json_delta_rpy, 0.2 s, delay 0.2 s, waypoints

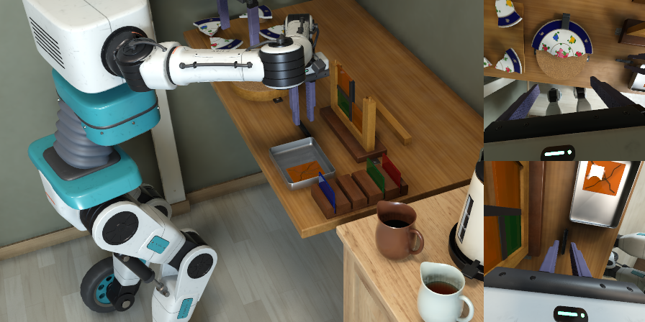R 439 -279 43, 0 0 -100, -96 27 0, 28. L 434 -21 183, 0 0 -100, 0 -100 0, 128. Base. Camera -470 -1482 1131, 40 67 -63, 82 -57 -9

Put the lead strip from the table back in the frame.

{"right": {"position": {"x": 0.2, "y": -0.1, "z": -13.6}, "rotation": {"roll": -0.7, "pitch": 0.2, "yaw": 0.0}}, "left": {"position": {"x": -0.2, "y": -0.3, "z": -0.1}}, "base": {"forward": -0.3, "left": 0.0, "turn_left": 0.0}}
